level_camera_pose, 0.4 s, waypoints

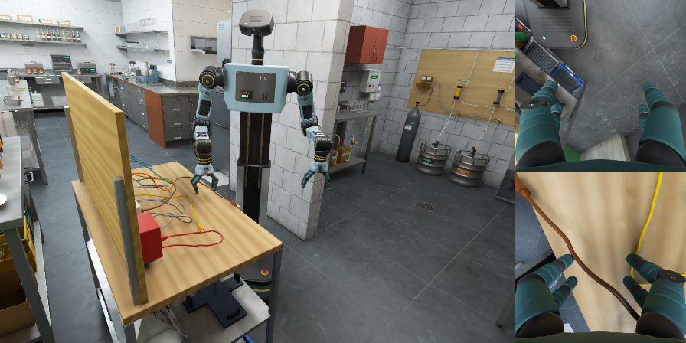R -226 628 1238, 1 100 -1, -90 0 -44, 70, tips 19 -43 129, 19 43 129, -19 42 129, -19 -42 129. L 326 588 1251, 0 100 0, 100 0 -7, 112, tips 19 66 131, 19 -66 131, -19 -66 131, -19 66 131. Base. Camera 1540, 2 39 92, 100 -5 0
R444657559501600499410500456070t500500500i500500500m500500500r500500500 L581647563500600500600500493112t500500500i500500500m500500500r500500500 B500500500

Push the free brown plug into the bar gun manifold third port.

R444658557501600499409500459070m500502500r500499500
